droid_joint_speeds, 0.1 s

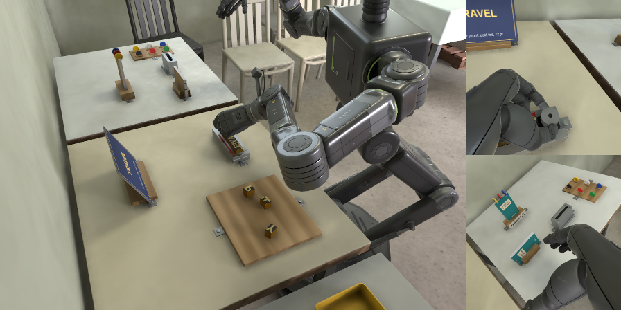R joints 12 68 49 130 -95 102 -87, 366 -382 290, 40 64 -66, 68 -69 -25, 96, tips 15 -12 123, 21 106 124, 4 106 125, -13 107 122, -28 104 102. L joints 84 32 -99 128 18 -73 140, 443 -28 52, 19 -63 -75, -96 -29 -1, 12, tips 16 -27 124, 16 -63 126, 7 -45 63, -10 -44 56, -22 -42 51. Torso joints 217. Base. Camera 542 908 694, -11 -77 -63, -99 14 0

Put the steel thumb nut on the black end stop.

[0.00, 0.00, 0.00, 0.00, 0.00, 0.00, 0.00, 0.00, 0.000, 0.000, 0.000, 0.000, 0.000, 0.000, 0.000, 0.000, 0.000, 0.000, 0.000, 0.000, 0.000, 0.000, 0.000, 0.06, 0.16, -0.03, -0.05, 0.06, 0.45, -0.25, 1.00, 0.000, 0.000, 0.000, 0.000, 0.000, 0.000, 0.000, 0.000, 0.000, 0.000, 0.000, 0.000, 0.000, 0.000, 0.000, 0.000, 0.000, 0.000, 0.00]
